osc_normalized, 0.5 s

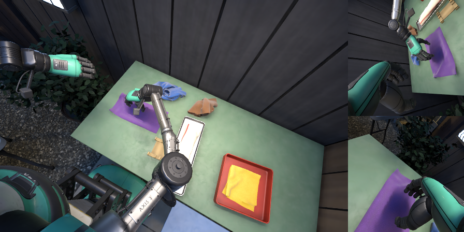R 520 13 833, -1 0 -100, 0 100 0, 62, tips 15 8 124, 21 85 125, 4 85 125, -13 86 122, -27 85 110. L 467 196 1029, 44 23 -87, -46 89 1, 51, tips 15 -14 124, 21 -80 125, 4 -80 125, -13 -80 121, -27 -83 109. Base. Camera 238 -305 1560, 41 15 -90, 45 -89 5

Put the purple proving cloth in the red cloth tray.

[-0.005, 0.002, -0.162, -0.001, -0.008, 0.028, -0.30, 0.000, 0.000, 0.000, 0.000, 0.000, 0.000, 0.000, 0.000, 0.000, 0.000, 0.000, 0.000, 0.000, 0.000, 0.000, 0.000, 0.000, 0.000, 0.000, 0.000, 0.000, -0.07, 0.000, 0.000, 0.000, 0.000, 0.000, 0.000, 0.000, 0.000, 0.000, 0.000, 0.000, 0.000, 0.000, 0.000, 0.000, 0.000, 0.000, 0.000]
